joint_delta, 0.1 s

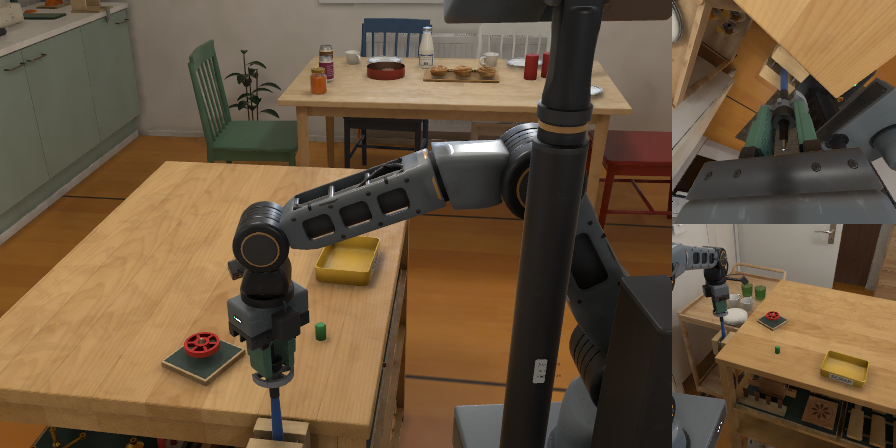R joints -87 21 90 0 70 -132, 86 473 994, 0 1 -100, 63 -78 -1, 27. Torso joints 410. Base. Camera -687 399 1579, 90 -2 -44, -4 -100 -2

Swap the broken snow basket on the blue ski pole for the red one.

R500500500496500272510 B500500500
